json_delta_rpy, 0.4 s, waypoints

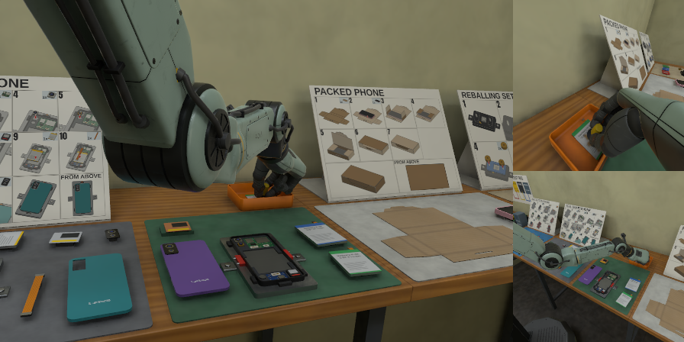R 832 152 35, 24 45 -86, 90 -43 3, 5, tips 20 44 148, 32 71 150, 8 66 149, -14 52 68. Camera 1 -201 328, 88 40 -27, 42 -90 5

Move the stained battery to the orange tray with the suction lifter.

{"arm": {"position": {"x": -36.8, "y": -46.2, "z": 38.3}, "rotation": {"roll": -7.5, "pitch": 3.8, "yaw": -0.9}, "grip": 0.00, "thumb": {"thumb_x": 1.9, "thumb_y": 13.9, "thumb_z": -5.0}, "index": {"index_x": -3.4, "index_y": -13.0, "index_z": -5.1}, "middle": {"middle_x": -0.1, "middle_y": -1.0, "middle_z": -1.0}, "ring": {"ring_x": 0.0, "ring_y": 0.0, "ring_z": 0.1}}}
